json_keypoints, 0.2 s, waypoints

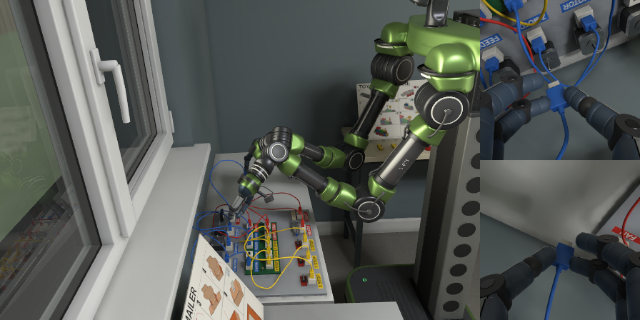R 657 -56 148, 47 -12 -88, -39 86 -32, 14, tips 0 -12 145, 12 23 146, -12 15 145. L 697 241 159, 52 6 -85, 36 89 29, 14, tips 0 12 145, 12 -23 146, -12 -15 144. Base. Camera 586 1323 877, 6 -90 -44, -100 -3 -8
{"right": {"points": [600.7, -41.9, 253.0, 663.1, -70.8, 153.2, 650.1, -41.7, 142.3], "thumb": [0.0, -12.0, 145.3], "index": [11.5, 23.1, 146.4], "middle": [-11.5, 14.5, 144.7]}, "left": {"points": [635.0, 234.2, 261.5, 703.5, 256.3, 164.1, 691.3, 226.5, 154.5], "thumb": [0.0, 11.9, 145.3], "index": [11.5, -23.0, 146.4], "middle": [-11.5, -14.6, 144.4]}, "base": [0.0, 0.0, 0.000]}

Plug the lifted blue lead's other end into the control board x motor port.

{"right": {"points": [600.5, -44.7, 253.1, 660.4, -68.0, 151.2, 652.4, -50.1, 144.5], "thumb": [0.0, 6.4, 136.5], "index": [11.5, 23.2, 146.3], "middle": [-11.5, -8.9, 133.0]}, "left": {"points": [635.6, 231.8, 262.6, 701.1, 248.0, 162.9, 693.7, 229.8, 157.2], "thumb": [0.0, -4.9, 137.4], "index": [11.5, -23.1, 146.4], "middle": [-11.5, 9.5, 132.2]}, "base": [-1.5, 45.0, 0.000]}
